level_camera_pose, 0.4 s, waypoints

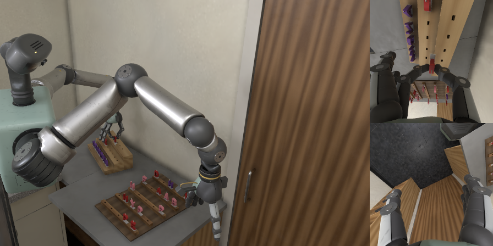R 97 709 782, 0 100 0, -40 0 92, 126, tips 0 -75 145, 23 74 147, 0 74 147, -23 74 147. L -345 983 1715, 5 98 -21, 85 7 53, 5, tips 0 13 145, 23 -78 145, 0 -10 146, -23 -78 145. Base. Camera 2006, 2 45 89, 100 -5 0
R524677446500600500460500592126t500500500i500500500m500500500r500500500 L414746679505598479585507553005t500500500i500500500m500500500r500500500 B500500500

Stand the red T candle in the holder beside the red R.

L401750689504598479586507550000t500491496m500514494
